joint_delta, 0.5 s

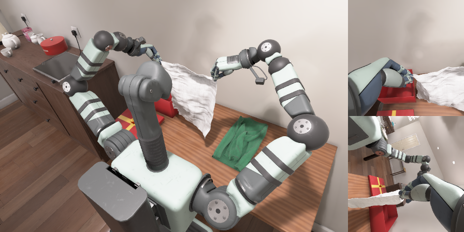R joints 134 28 67 77 -18 -72 -73, 431 11 382, 6 52 -85, -57 72 40, 0, tips 11 39 105, 18 41 105, 4 43 107, -10 38 103. L joints 169 60 68 100 85 -24 -11, 429 287 384, 22 -53 -82, -93 -38 0, 0, tips 13 -38 104, 18 -43 106, 4 -39 106, -10 -38 103. Torso joints 582. Base. Camera -204 -329 863, 54 50 -67, 59 -80 -11

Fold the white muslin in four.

R500500500500500500500501t507533482i498481490m501486493r500501499 Lt504471483i498519491m501510494r500500500 B500500500
